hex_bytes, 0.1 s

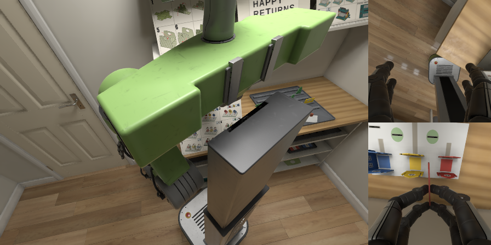R -70 760 991, 0 100 0, -95 0 -31, 0, tips 18 -6 146, 18 7 146, -18 5 146, -18 -6 146. L -344 713 514, 0 100 0, 79 0 61, 126, tips 18 74 147, 18 -74 147, -18 -74 147, -18 74 147. Base. Camera 932, -7 73 68, 100 10 0

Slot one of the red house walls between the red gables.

84490E83080B801841FFF800800800800800800800800800800800800800800800800800800000800800800800800800800800800800800800800800800
